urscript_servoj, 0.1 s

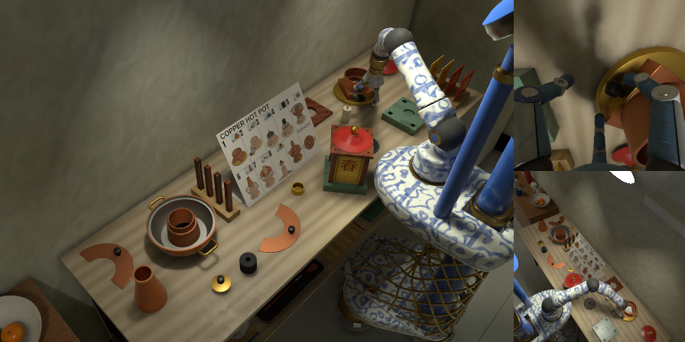R joints 15 56 -29 85 36 43 -27, 519 -306 40, 7 -3 -100, 86 -51 7, 83, tips 0 -50 146, 43 22 147, -43 25 147. Torso joints 568. Base. Camera -283 1211 1339, 48 -48 -73, -71 -70 0
servoj([0.2657, 0.9830, -0.5011, 1.4886, 0.6314, 0.7573, -0.4788])
rq_move(106)
set_thumb([0.000, -0.050, 0.146])
set_index([0.043, 0.022, 0.147])
set_middle([-0.043, 0.025, 0.147])
set_torso([0.568])
set_base([0.000, 0.000, 0.0000])

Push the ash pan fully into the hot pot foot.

servoj([0.2635, 0.9814, -0.5035, 1.4898, 0.6313, 0.7581, -0.4729])
rq_move(112)
set_thumb([0.000, -0.047, 0.146])
set_index([0.039, 0.024, 0.147])
set_middle([-0.041, 0.023, 0.147])
set_base([0.000, 0.000, 0.0001])
